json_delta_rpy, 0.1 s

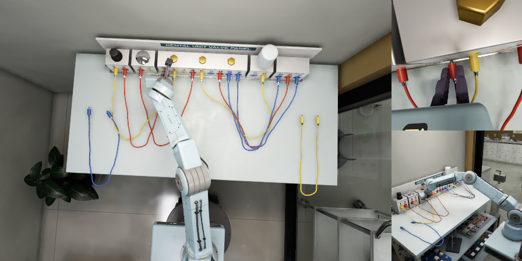R 820 177 59, 58 1 -82, 1 -100 -1, 13. Base. Camera 494 35 1264, 9 1 -100, 5 -100 0

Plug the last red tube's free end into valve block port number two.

{"arm": {"position": {"x": 3.6, "y": -0.7, "z": 0.0}, "rotation": {"roll": -0.1, "pitch": -0.3, "yaw": 0.1}, "grip": 0.00}, "base": {"forward": -0.3, "left": 0.0, "turn_left": 0.0}}
